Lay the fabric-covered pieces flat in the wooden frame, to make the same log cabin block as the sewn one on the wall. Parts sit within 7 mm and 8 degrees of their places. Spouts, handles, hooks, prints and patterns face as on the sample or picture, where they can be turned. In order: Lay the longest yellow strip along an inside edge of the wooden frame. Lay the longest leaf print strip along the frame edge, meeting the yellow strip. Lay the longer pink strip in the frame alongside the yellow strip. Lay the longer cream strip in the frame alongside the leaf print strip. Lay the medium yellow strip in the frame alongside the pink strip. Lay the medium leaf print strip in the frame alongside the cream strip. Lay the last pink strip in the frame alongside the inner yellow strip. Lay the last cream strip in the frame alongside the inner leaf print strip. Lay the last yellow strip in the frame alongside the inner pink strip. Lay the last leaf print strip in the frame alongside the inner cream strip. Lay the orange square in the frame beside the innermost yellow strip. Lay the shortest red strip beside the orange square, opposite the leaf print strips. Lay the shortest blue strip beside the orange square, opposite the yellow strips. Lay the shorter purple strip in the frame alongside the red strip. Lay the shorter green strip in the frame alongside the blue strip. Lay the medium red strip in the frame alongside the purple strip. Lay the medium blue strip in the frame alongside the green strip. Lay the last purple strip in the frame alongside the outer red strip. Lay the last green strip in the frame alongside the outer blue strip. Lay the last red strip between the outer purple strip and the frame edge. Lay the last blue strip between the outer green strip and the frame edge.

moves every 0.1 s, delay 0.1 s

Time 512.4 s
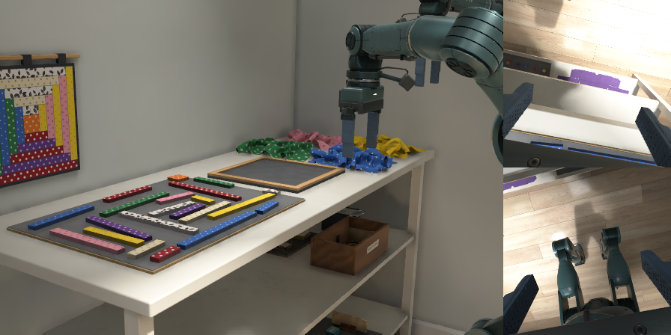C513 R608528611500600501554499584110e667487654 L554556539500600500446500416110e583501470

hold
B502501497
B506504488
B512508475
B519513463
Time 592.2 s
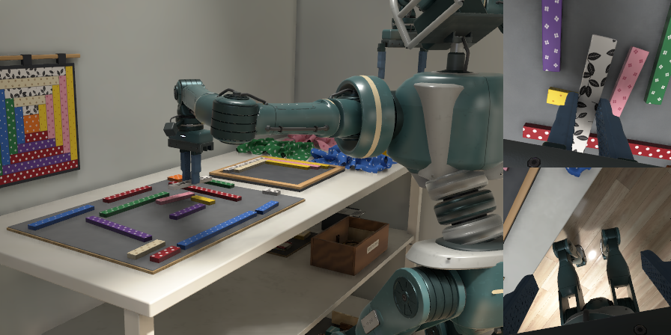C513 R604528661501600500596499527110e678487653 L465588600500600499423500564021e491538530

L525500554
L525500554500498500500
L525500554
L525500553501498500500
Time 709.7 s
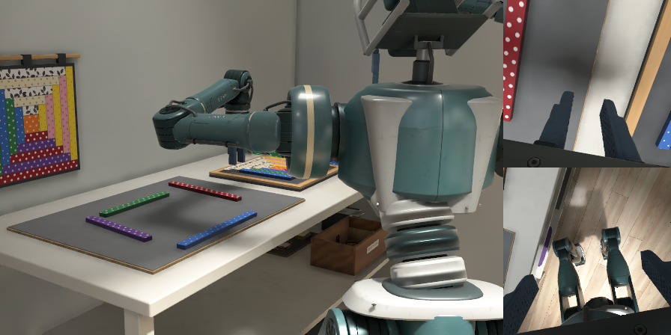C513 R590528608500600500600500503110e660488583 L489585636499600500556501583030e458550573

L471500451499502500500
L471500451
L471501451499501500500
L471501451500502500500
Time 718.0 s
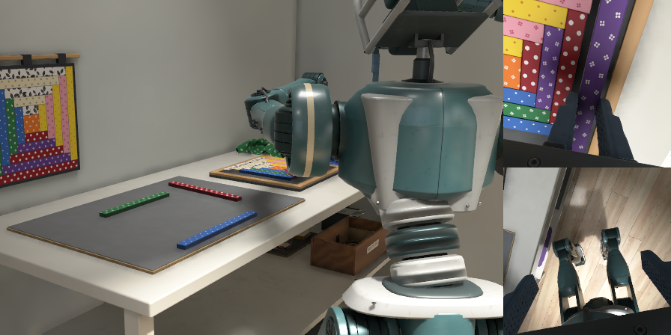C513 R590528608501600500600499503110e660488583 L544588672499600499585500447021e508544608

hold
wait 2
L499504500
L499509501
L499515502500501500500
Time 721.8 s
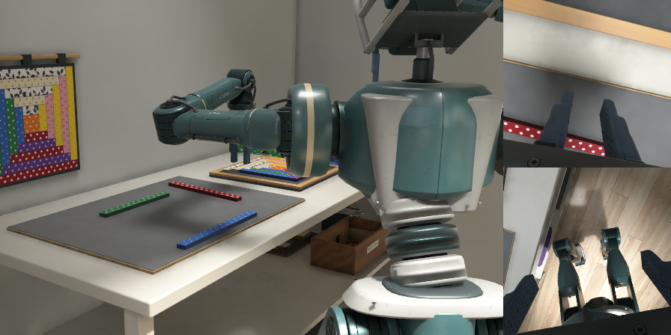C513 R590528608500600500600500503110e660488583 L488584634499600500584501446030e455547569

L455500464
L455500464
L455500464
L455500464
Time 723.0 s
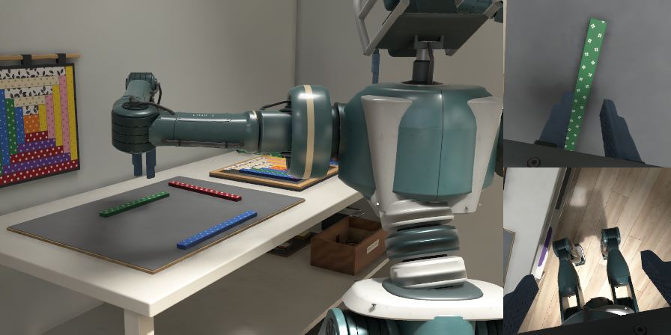C513 R590527608501600500600499503110e660488583 L434584594500600500584500446030e446542521

L487500489
L495500496
hold
hold
L501504501
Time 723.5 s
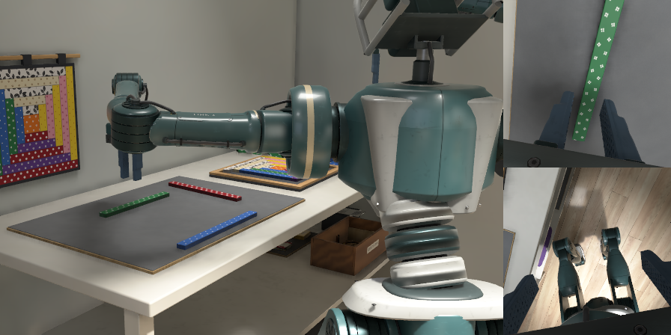C513 R590528608501600500600499503110e660488583 L429584590500600499584500446030e447541517

L502510501
L504518501
L505523501
L505526501
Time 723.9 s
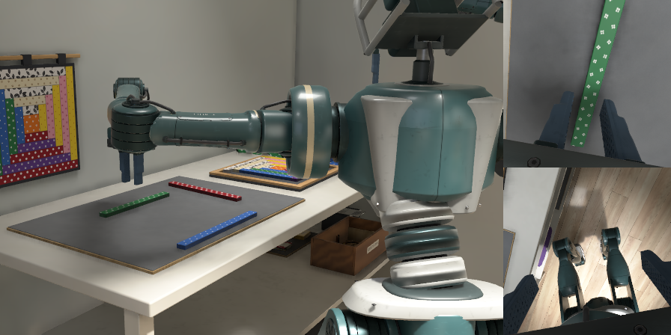C513 R590528608501600500600499503110e660488583 L430590590499600499584500445030e447541517

L505525501
L503520500
L501513500
L500506500
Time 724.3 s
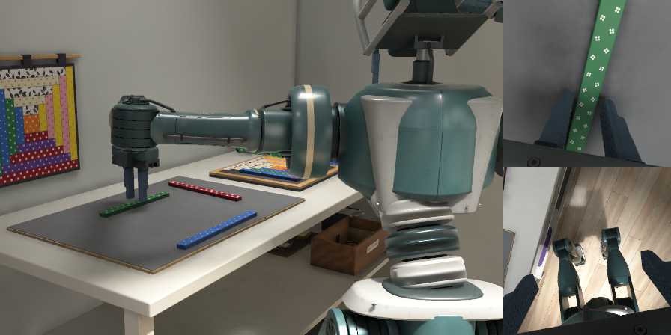C513 R590528608501600500600499503110e660488583 L431599590499600499584500446030e447540517

L500502501
hold
L500500500500500500487
hold
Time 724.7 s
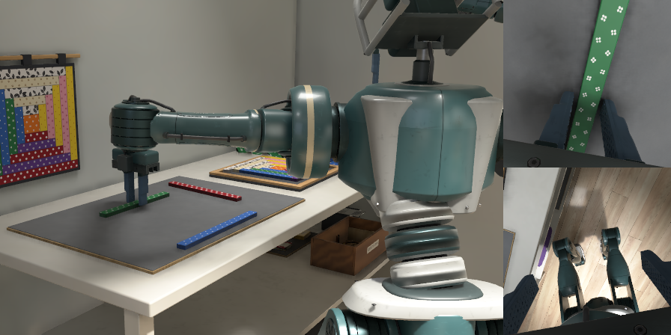C513 R590528608501600500600499503110e660488583 L431600590499600499584500445030e447540517

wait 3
L500500500500500500495
hold
hold
L500492500
L501483501500499500500
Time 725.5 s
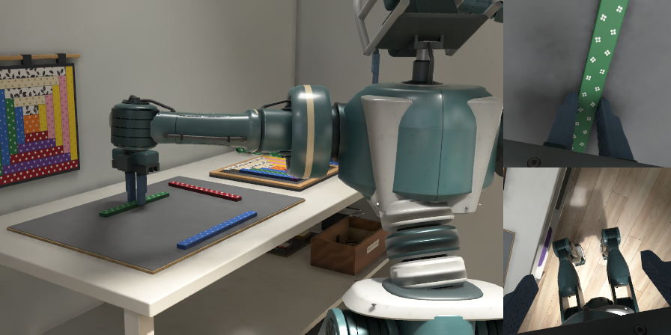C513 R590528608501600500600499503110e660488583 L431600590499600499584500445021e447540517

L507475507500495500500
L515474515500489500500
L524480525500484500500
L531489532500482500500
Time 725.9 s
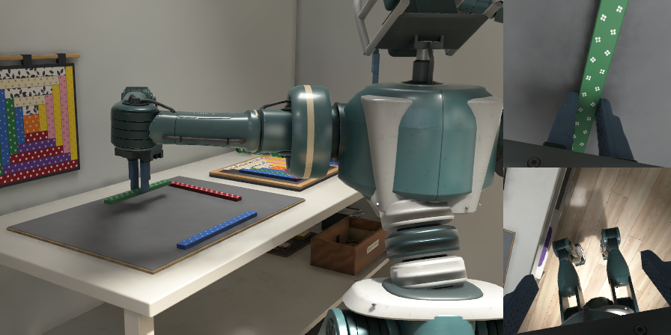C513 R590528608501600500600499503110e660488583 L435590594499600499589500455021e446541521

L534496535500481500500
L534499536500480500500
L534500535500480499500
L534501535500480499500
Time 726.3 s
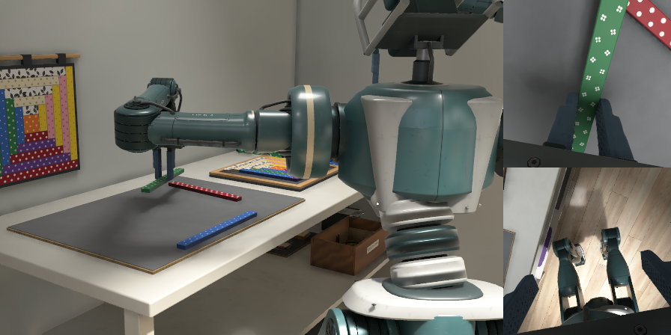C513 R590528608501600500600499503110e660488583 L448588606499600499597501477021e446543532

L534500535500480500500
L534500536501480500500e505504540
L534500536501480500500e507501540
L533500535500481500500
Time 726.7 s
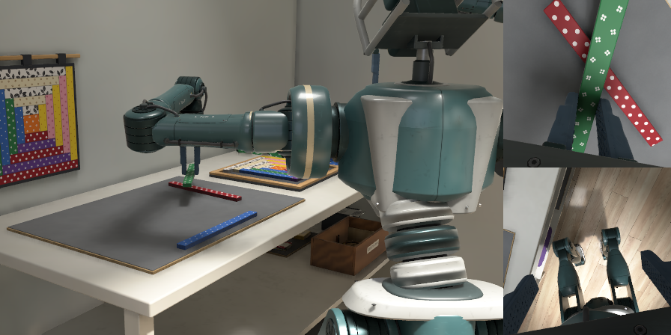C513 R590527608501600500600499503110e660488583 L465588623499600499600501509021e448546552

L533500535500481500500
L534500535500480500500
L534500535501480500500
L534500536501480500500
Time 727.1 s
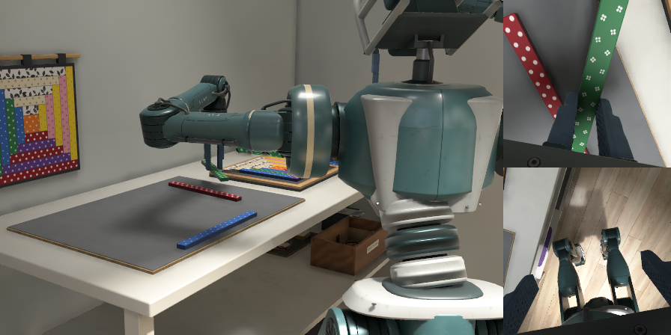C513 R590528608501600500600499503110e660488583 L477588635499600499594501533021e453547565

L534500536500480499500
L534500535500480500500
L533500535500480500500
L533500535500481500500
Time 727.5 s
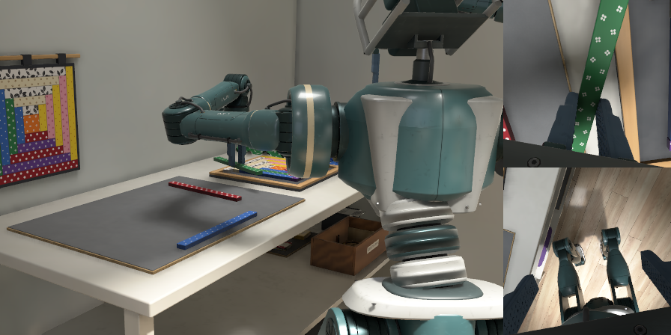C513 R590528608501600500600499503110e660488583 L492588649499600499581501559021e464548581

L533500535500481500500
L532500533501482500500
L526500527501485500500
L518500519501489500500
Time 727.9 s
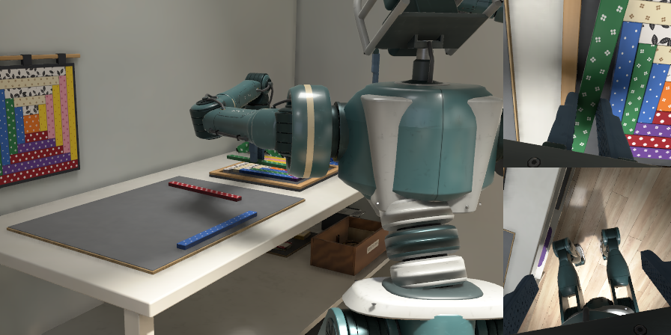C513 R590528608501600500600499503110e660488583 L508588664499600499560501580021e481547597

L510500510
L503500504500498500500
hold
hold
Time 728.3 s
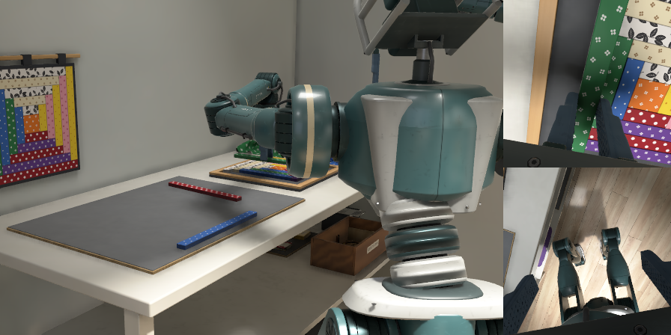C513 R590528608501600500600499503110e660488583 L511588668499600499553501585021e485547599

hold
hold
L500500499
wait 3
L498504498
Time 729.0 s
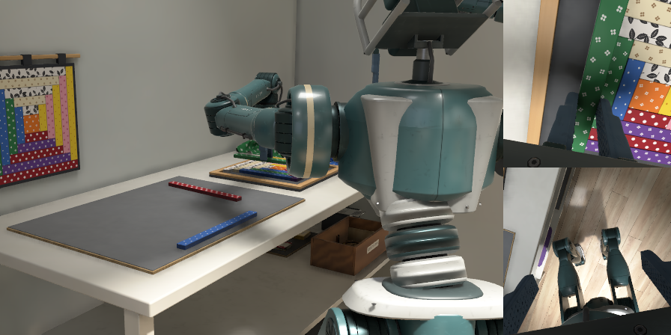C513 R590528608501600500600499503110e660488583 L511588668499600499554501584021e484547599

L496508495
L494514492500501501500
L493516491
L494515493
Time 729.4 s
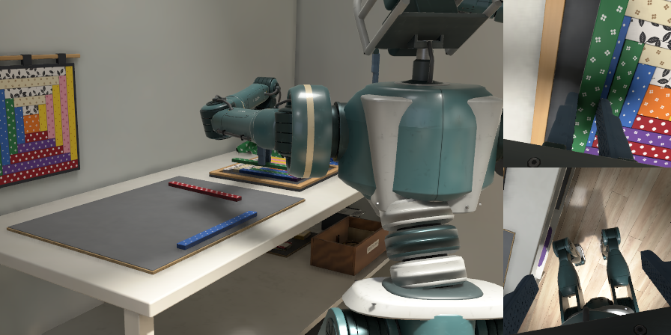C513 R590528608501600500600499503110e660488583 L510592665498600499554501584021e482549598

L496512495
L499508498
L500507500
L499505502
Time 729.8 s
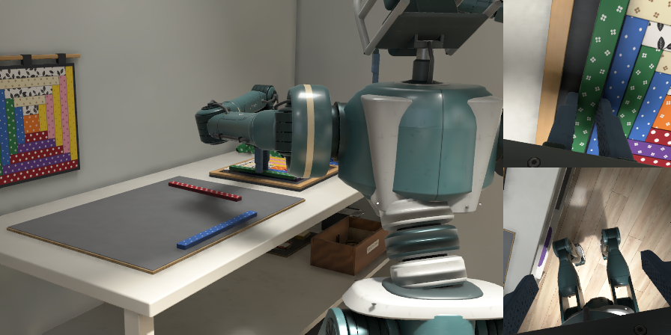C513 R590528608501600500600499503110e660488583 L508597664498600499554501584021e479551595

L499503503
L499501504
hold
L500500502
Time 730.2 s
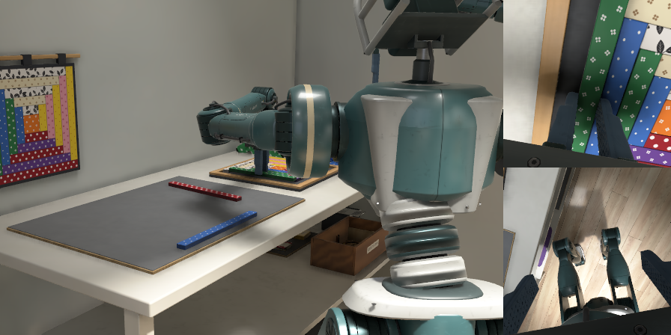C513 R590527608501600500600499503110e660488583 L508598665498600499554502584021e480552596

L500500501500500501510
L500500501500500501505
hold
hold
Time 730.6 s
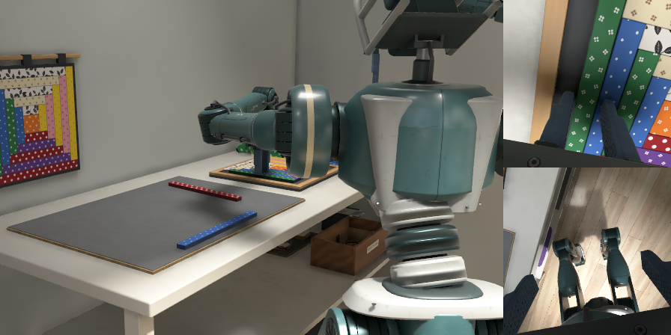C513 R590528608501600500600499503110e660488583 L508598665497600499554502584026e481551596

hold
hold
L499491500500501500504
L498482498
L494470491
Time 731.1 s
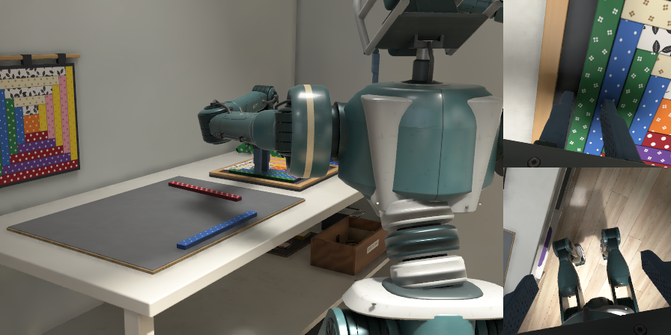C513 R590528608501600500600499503110e660488583 L508596665498600499555502584030e481551596

L487466481500501499500
L477473468500502499500
L470485457500503500500
L466495451
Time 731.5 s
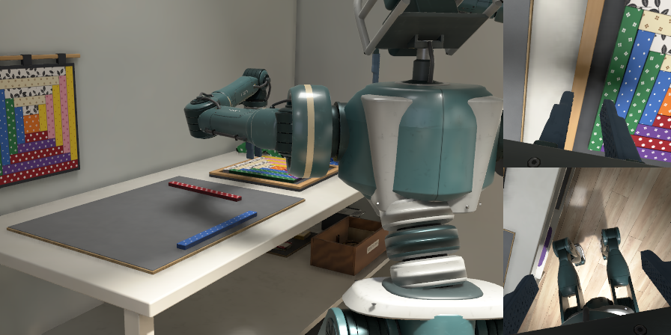C513 R590528608500600500600500503110e660488583 L501585656498600500556501583030e473547591

L465499450499502500500
L465500451499503499500
L466501451
L467501452500502499500
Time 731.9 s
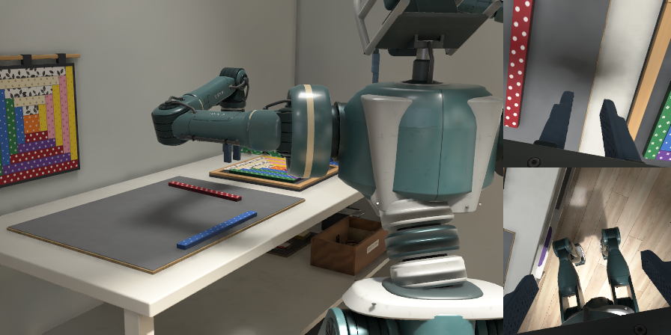C513 R590528608500600500600500503110e660488583 L486584636499600500559501580030e457547573

L468501454500502500500
L473500462499502500500
L481500473499502500500
L490500486
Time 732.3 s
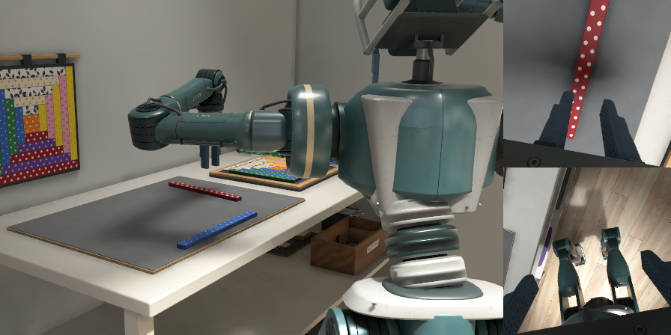C513 R590527608500600500600499503110e660488583 L473584620499600500561501579030e448546552

hold
hold
hold
hold
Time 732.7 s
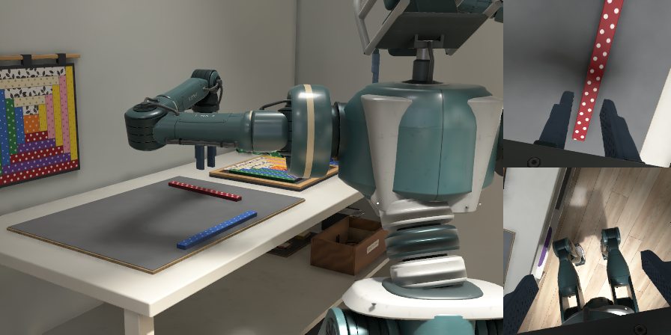C513 R590528608501600500600499503110e660488583 L471584617499600499562501578030e447546548

L499505501
L498510503
L497518505
L497524507
L496528508
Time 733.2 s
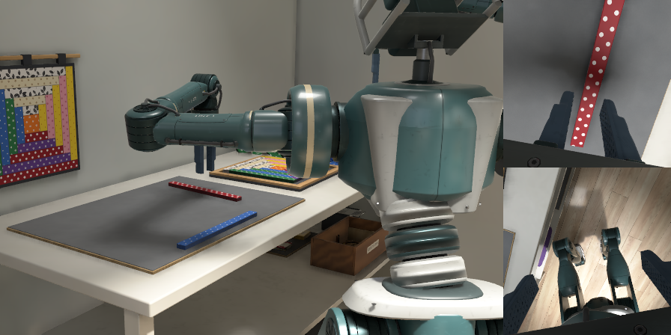C513 R590528608501600500600499503110e660488583 L470589619499600499562501578030e447547549

L496527508
L498521505
L499513502
L500506500
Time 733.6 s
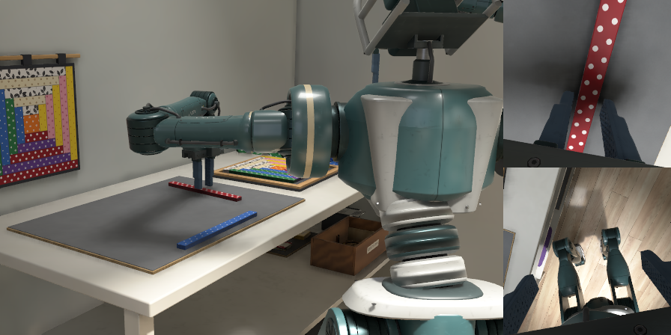C513 R590528608501600500600499503110e660488583 L469598621499600499562501578030e448548550

hold
hold
L500500500500499500487
hold
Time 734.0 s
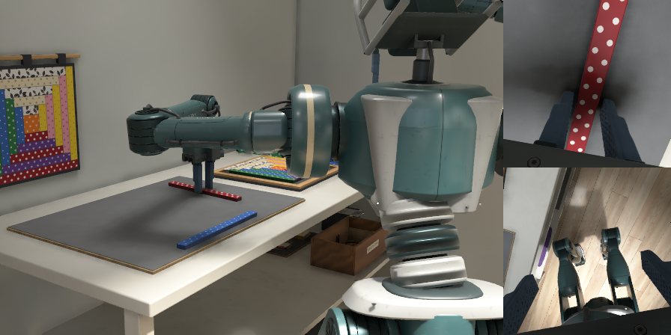C513 R590528608501600500600499503110e660488583 L469600621499600499562501578030e448549550

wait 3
L500500500500500500495
hold
hold
L500492500
L501483501500501500500
